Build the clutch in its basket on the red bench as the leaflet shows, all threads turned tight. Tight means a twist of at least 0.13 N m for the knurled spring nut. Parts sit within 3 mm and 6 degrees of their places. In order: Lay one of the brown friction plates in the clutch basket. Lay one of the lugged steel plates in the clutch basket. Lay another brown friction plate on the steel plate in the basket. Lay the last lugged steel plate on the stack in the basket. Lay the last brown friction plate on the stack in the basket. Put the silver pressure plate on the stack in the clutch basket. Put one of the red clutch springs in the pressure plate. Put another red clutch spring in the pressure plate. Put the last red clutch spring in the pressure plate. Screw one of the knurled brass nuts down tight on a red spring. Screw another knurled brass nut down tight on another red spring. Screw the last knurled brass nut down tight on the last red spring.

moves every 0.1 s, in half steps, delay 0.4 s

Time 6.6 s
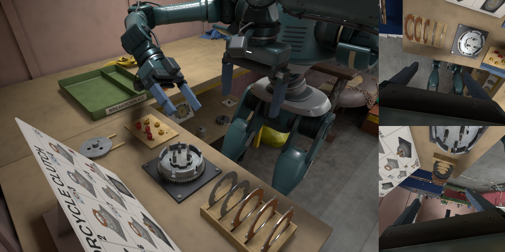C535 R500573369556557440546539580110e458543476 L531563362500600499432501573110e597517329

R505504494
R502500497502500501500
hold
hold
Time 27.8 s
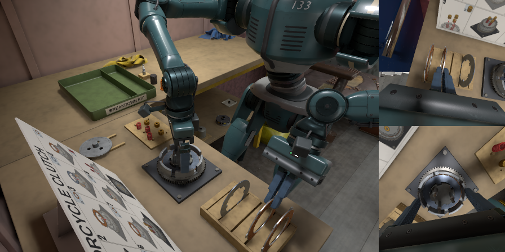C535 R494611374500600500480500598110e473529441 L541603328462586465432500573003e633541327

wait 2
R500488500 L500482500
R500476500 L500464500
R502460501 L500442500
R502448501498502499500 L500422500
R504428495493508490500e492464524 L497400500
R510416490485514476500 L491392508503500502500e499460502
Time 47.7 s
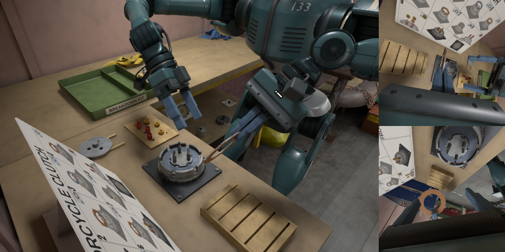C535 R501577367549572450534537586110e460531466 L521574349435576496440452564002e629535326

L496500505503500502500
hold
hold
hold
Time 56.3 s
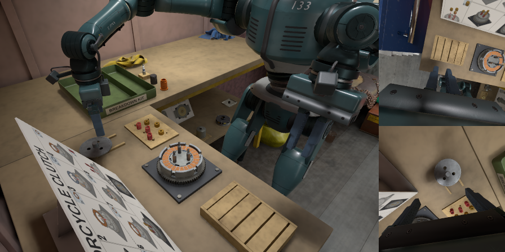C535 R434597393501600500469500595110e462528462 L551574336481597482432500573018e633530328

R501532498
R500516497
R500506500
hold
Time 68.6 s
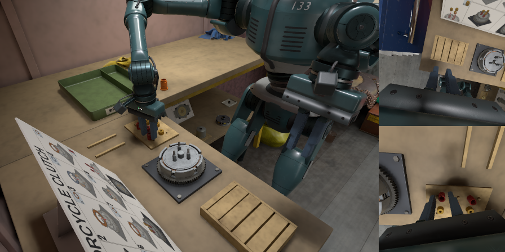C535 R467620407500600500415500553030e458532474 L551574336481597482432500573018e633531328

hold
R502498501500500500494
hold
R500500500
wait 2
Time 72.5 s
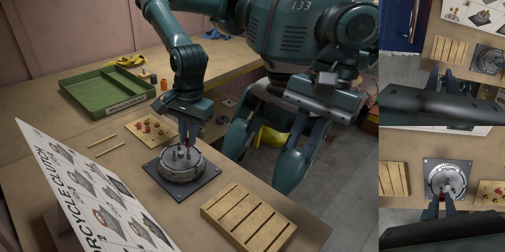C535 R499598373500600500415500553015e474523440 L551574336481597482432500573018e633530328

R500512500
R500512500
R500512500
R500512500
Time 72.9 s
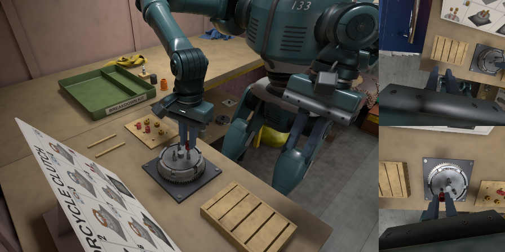C535 R499601373500600500415500553015e474524440 L551574336481597482432500573018e633530328

R500510500
R500512500
R500512500
R500512500
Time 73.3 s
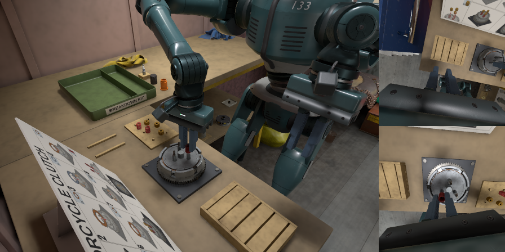C535 R499603373500600500415500553015e474525440 L551574336481597482432500573018e633530328

R500510500
R500510500
hold
hold
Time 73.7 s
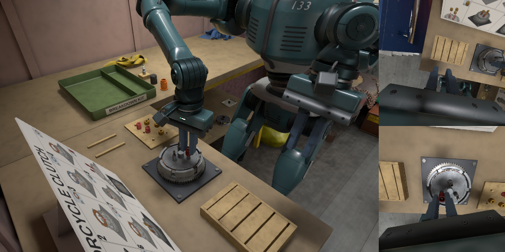C535 R499606373500600500415500553015e474527439 L551574336481597482432500573018e633530328

hold
R502500501500500500510
R502500501500500500509
hold
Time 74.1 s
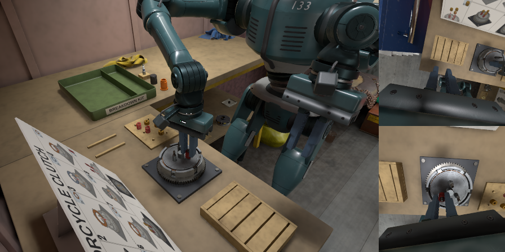C535 R499608373500600500415500553015e474528439 L551574336481597482432500573018e633530328

hold
R498496499500502500500
R498484499500512500500
R498468503500522500500
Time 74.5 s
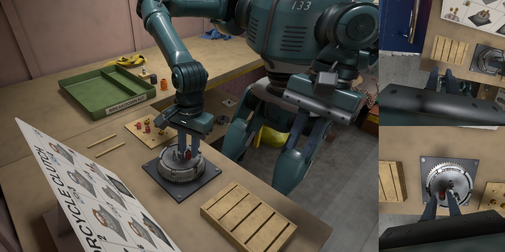C535 R500608373500600500415500553024e474528439 L551574336481597482432500573018e633530328

R489452514500526500500
R475450531500528500506e484460535
R450468560500528500500e467464565
R431490586498526499500e453478590
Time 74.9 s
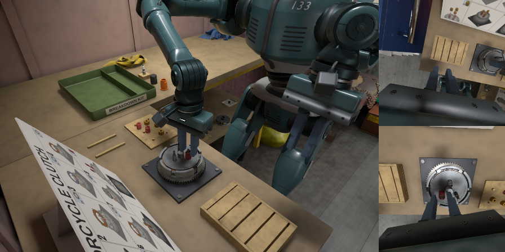C535 R499604373500600500420500560024e474526440 L551574336481597482432500573018e633530328

R423500597498526499500
R423500597500526500500
R423500597502526501500
R424506596501526498500
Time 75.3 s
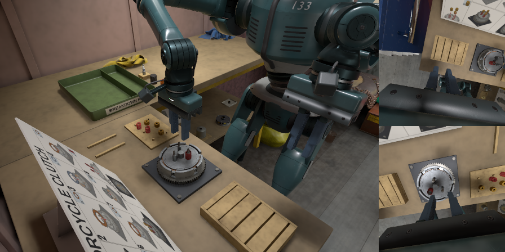C535 R490597385500600500434500575030e468519453 L551574336481597483432500573018e633530328

R428522591501528498500e484508595
R437536578500528500500
R463550547502526501500
R484558518502522501500
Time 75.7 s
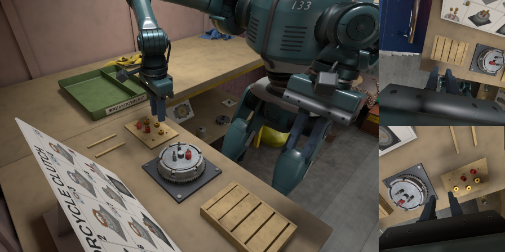C535 R475597403500600499447500585030e461519470 L551574336481597482432500573018e633530328

R496550502502514501500
R500534500
R502516501
R500506500
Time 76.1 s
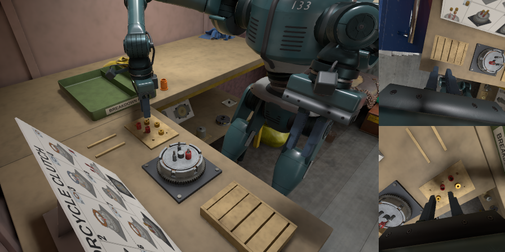C535 R464608417500600500467500594030e458523486 L551574336481597482432500573018e633530328

hold
hold
hold
R500516500
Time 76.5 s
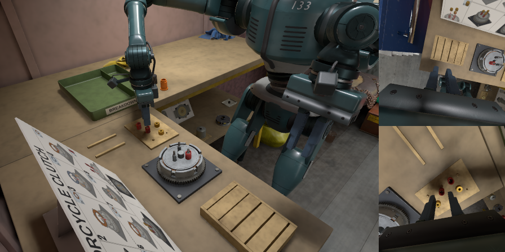C535 R464612417500600500470500595030e458526484 L551574336481597482432500573018e633530328

R500534500
R500538500
R500530500
R500516500
hold
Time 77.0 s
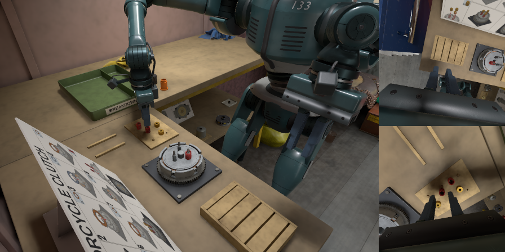C535 R464613417500600500469500595030e458526484 L551574336481597482432500573018e633530328

hold
R500500500498500499481
hold
hold
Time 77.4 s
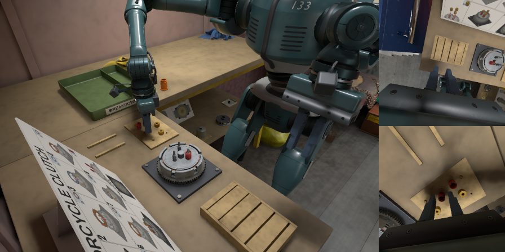C535 R464620417500600500469500595030e458529482 L551574336481597482432500573018e633530328

hold
hold
R500500500500500500493
hold
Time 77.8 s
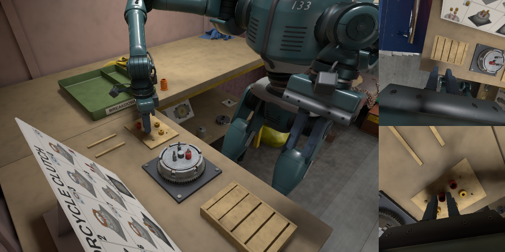C535 R464620417500600499469501595017e458530483 L551574336481597482432500573018e633530328

hold
R500486500
R500470500e503478502
R500450500e504470508
R502432497
R509414484
R519408467
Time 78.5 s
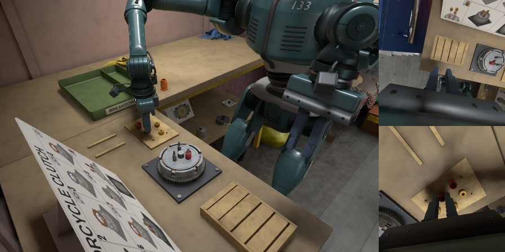C535 R464619417500600500469500595016e458529483 L551574336481597482432500573018e633530328

R535430436
R549460410502500501500e518474409
R557486396e524486391
R559496394e530498393
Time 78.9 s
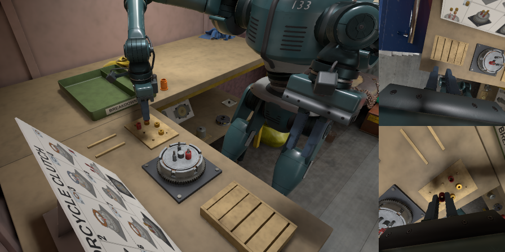C535 R465602414500600499469501595016e459520484 L551574336481597482432500573018e633530328

R560500395e536506395
R559500397
R552502409
R541506428
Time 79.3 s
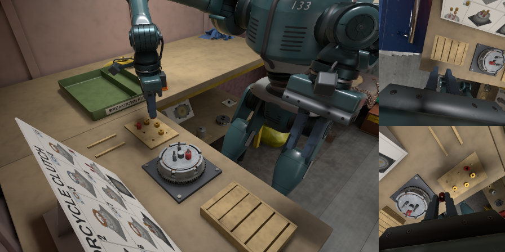C535 R474595398500600501469499595016e462517468 L551574336481597482432500573018e633530328

R522514457
R509522482
R502518497
R500508500
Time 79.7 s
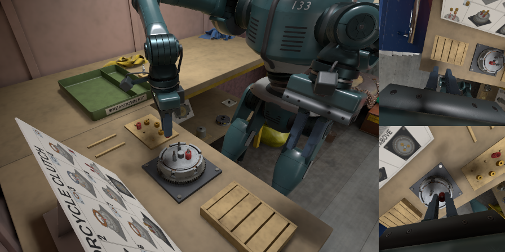C535 R488595375500600501469499595016e473520443 L551574336481597482432500573018e633530328

hold
hold
hold
hold
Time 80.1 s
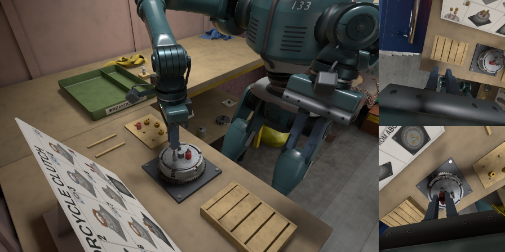C535 R490598371500600500469500595016e474522441 L551574336481597482432500573018e633530328

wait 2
R500504497
R500508497
R500510500
R500512500
R500512500
R500512500
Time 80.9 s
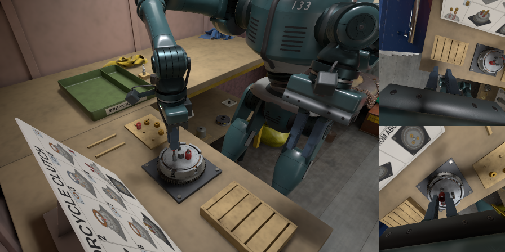C535 R490599370500600500469500595016e474523441 L551574336481597482432500573018e633530328

R500512500
R500512500
R500510500
R500510500
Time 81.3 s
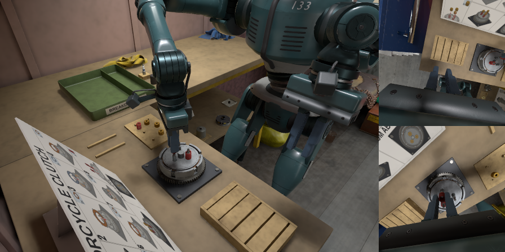C535 R490601370500600500469500595016e474524440 L551574336481597482432500573018e633530328

R500512500
R500512500
R500512500
R500512500
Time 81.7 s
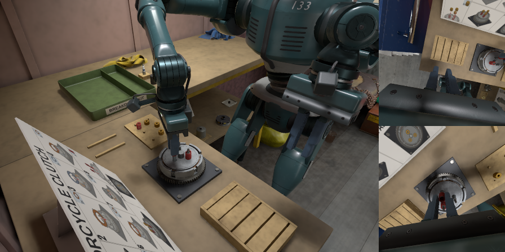C535 R490604370500600500469500595016e474525440 L551574336481597482432500573018e633530328

R500512500
R500510500
hold
hold
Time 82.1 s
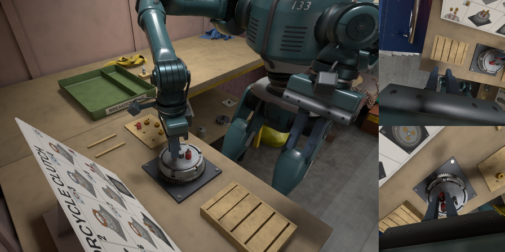C535 R490607370500600500469500595016e474527440 L551574336481597482432500573018e633530328

R500500500500500500510
R500500500500500500508
hold
hold
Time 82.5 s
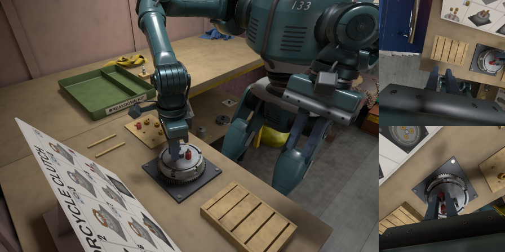C535 R490608370500600500469500595016e474528439 L551574336481597482432500573018e633530328

hold
R500492500
R500478500
R496460505
R492446511e496460519
R475454537e480464540
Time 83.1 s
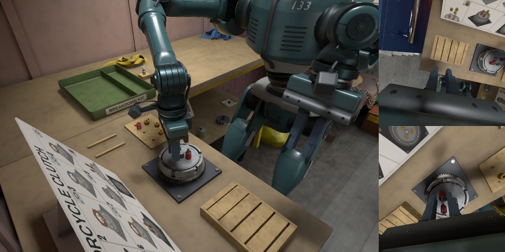C535 R490608370500600500469500595024e474527439 L551574336481597482432500573018e633530328

R453476570500500500506e460478570
R439496592e453486590
R436500597
R437500595
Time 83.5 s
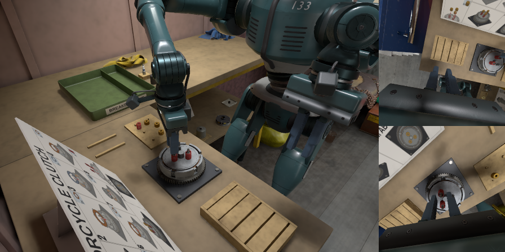C535 R488599372500600500469500595024e472521444 L551574336481597482432500573018e633530328

R436500597
R436502597
R436504597e486502596
R441516590e492508588
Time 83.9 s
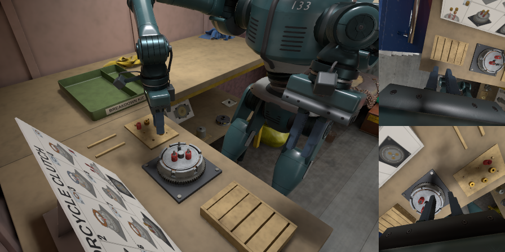C535 R476597391500600499469501595030e463519465 L551574336481597482432500573018e633530328

R448534581e495518574
R463548557
R483554527
R496550505
